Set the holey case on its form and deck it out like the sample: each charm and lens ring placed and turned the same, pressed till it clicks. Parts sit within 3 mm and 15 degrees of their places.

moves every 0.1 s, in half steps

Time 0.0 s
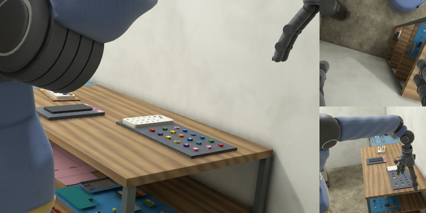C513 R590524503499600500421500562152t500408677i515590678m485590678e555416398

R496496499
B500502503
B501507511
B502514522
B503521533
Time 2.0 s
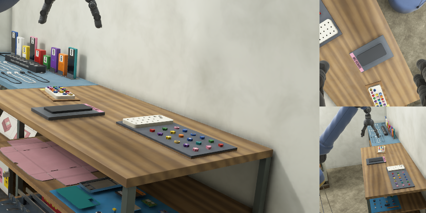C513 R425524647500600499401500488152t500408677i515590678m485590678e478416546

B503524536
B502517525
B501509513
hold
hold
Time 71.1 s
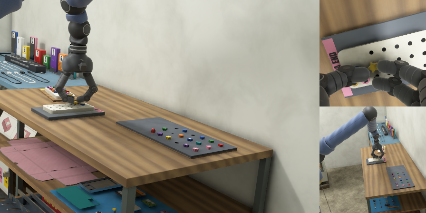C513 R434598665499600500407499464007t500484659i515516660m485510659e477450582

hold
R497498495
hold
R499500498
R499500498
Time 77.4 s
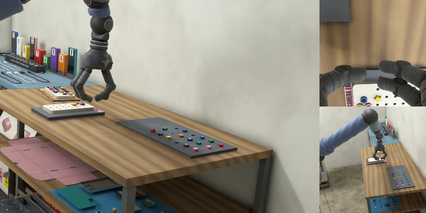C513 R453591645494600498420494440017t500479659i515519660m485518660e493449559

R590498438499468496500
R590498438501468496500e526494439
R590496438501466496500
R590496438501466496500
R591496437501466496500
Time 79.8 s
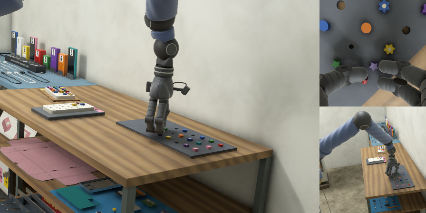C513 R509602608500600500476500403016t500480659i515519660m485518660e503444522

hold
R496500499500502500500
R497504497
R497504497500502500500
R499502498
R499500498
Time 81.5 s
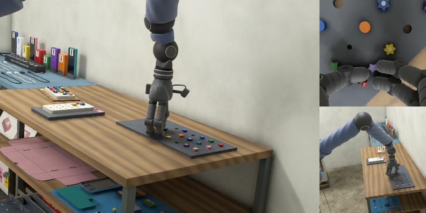C513 R508604608499600500475499403007t500482659i515515660m485509660e504445522

Rt500502499i500498499m500500499
hold
Rt500503499i500497499
hold
Rt500502499
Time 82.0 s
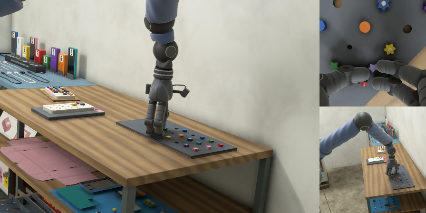C513 R508604608499600500475499403007t500483659i515515661m485510659e504445522

hold
R499488498
R499474498
R494458500500504500500
R484450504500506500500
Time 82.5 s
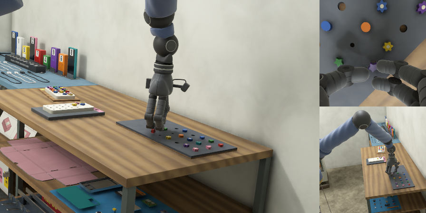C513 R508598608499600500473500404007t500483659i515515661m485510659e503443521

R469454514500510500500
R451464527500514500500
R435476538500516500500
R428484540500520500500
R426490541500522500500
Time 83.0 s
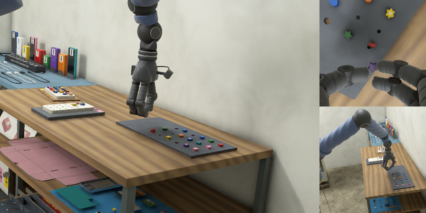C513 R494591617500600500460500408007t500483659i515515661m485510659e502442524

R423494543500522500500
R423496543500522500500e502524552
R423496543502522501500e500522552
R423496543501524502500e497524553
R424498541501524502500
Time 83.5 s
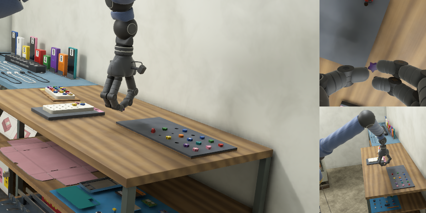C513 R474591629500600500442500419007t500483659i515515661m485510659e501446537

R424498541499524502500
R423496543500524500500
R423496543502524501500
R424496541502524501500
R424496541501524502500
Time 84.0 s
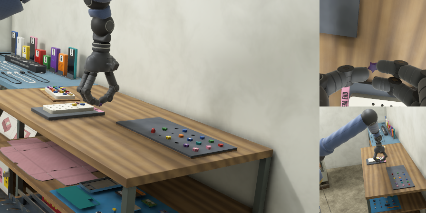C513 R455591641500600500425500434007t500483659i515515661m485510659e496448553

R423496543501524502500
R423496543501524502500
R423496543500524500500
R426496541500522500500
R423498543501520502500
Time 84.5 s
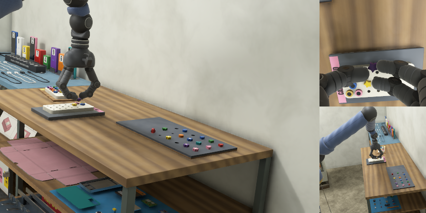C513 R436591653501600499413500451007t500483659i515515661m485510659e484446570

R428500540501520502500
R434504535502518501500
R444508530502514501500
R456512523501510502500
R471514515501506502500
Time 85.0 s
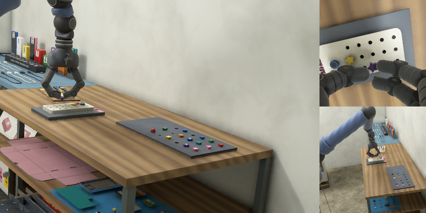C513 R422594662500600500407500463007t500483659i515515661m485510659e474447583

R486516506502504501500
R494512500
R497508497
R499504498
hold
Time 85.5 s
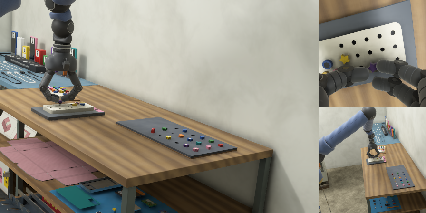C513 R420598662500600500407500464007t500483659i515515661m485510659e472448586

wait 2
R499498498
R498498499
R498500499
R498502499
R499502498
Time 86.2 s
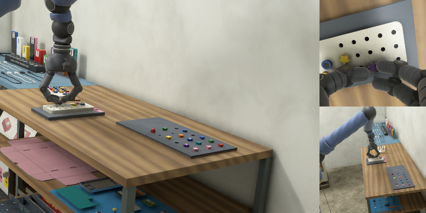C513 R420598663500600500407500464007t500483659i515515661m485510659e472449587

R499500498
hold
hold
R499498498
hold
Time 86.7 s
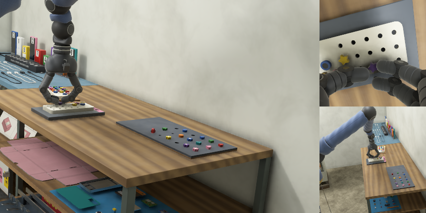C513 R420599662500600500407500464007t500483659i515515661m485510659e472449587

R499498498
R499498496
hold
hold
hold
hold
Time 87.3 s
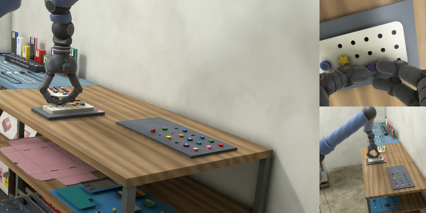C513 R420599662500600500407500464007t500483659i515515661m485510659e472449587

Rt500501500i500499499
Rt500499500i500501500
Rt500498500i500502500m500502500
Rt500496500i500504500m500504500
Rt500497500m500508501
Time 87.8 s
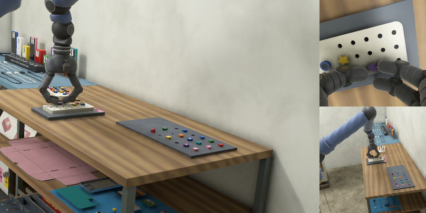C513 R420599662500600500407500464012t500480659i515518661m485512659e472449587

Rt500499500
hold
Rm500502500
R499490498
R497480497
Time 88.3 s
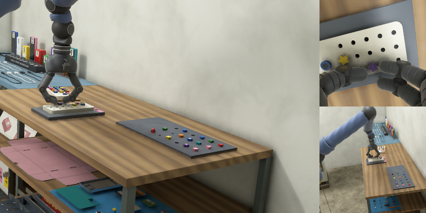C513 R420598662500600500407500464016t500480659i515519661m485518660e472449587

R492480491499500504500
R484486483495500509500
R483496479495500511500
R485500481495500509500
R489506488i500499499
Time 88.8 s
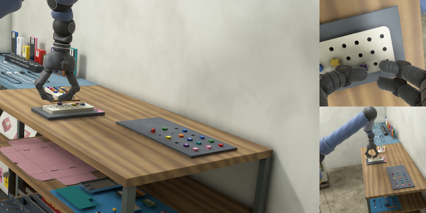C513 R417597659493600497407492464016t500480659i515519661m485518660e476450584

R493512494
R497516497
R499518498
R499522496
R499524496499500502500
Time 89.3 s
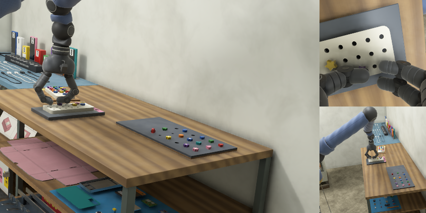C513 R417599659493600498407493464012t500483654i515518660m485518660e476451585

Rt500495506
R497520495
Rt500493508
Rt500492509
Rt500492510
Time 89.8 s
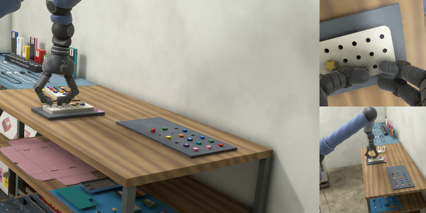C513 R417600659493600498407493464012t500483653i515518660m485518660e475452585

R497512495t500491511
R497504495t500490512
R501488496t500489512
R508472494499502502500t500489511
R529464487499504502500
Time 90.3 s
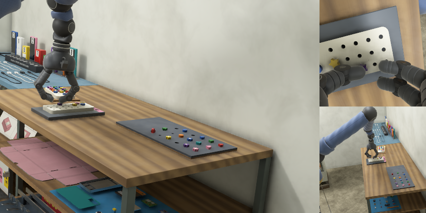C513 R418596658493600498407493465022t500474666i515518660m485518660e476450583

R550464479500504500500t500496502
R575468471500506500500t500505494
R595480467501508498500t500507493
R606490464501510498500t500506494
R608496464499510496500
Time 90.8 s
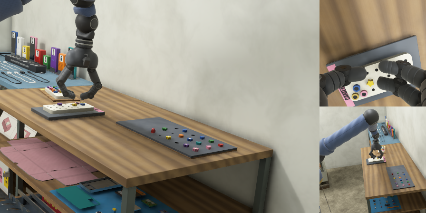C513 R440591650493600499404493471017t500479660i515518660m485518660e490452567

R608498464499512496500
R606496464499512496500
R607496462501512496500
R609496462500512494500
R610498463500512494500
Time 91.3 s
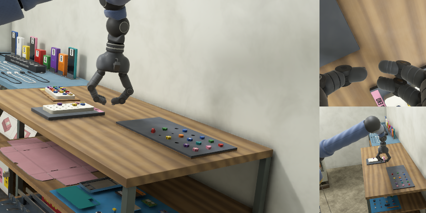C513 R468591641495600500402495481016t500479659i515518660m485518660e504459547

R610496465500512494500
R609496462499510496500e524508446
R609496462499510496500e516500452
R609498462500512494500e512498458
R609502462500512494500e509498461
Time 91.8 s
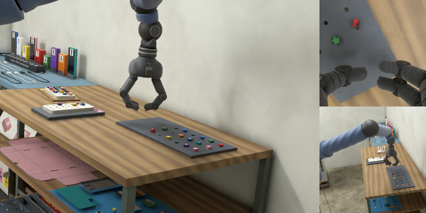C513 R496591631497600500400497491016t500479659i515518660m485518660e510461532

R599510466499510496500e508500471
R587520471499508496500
R562528478501506496500
R542534485501504496500
R519530491
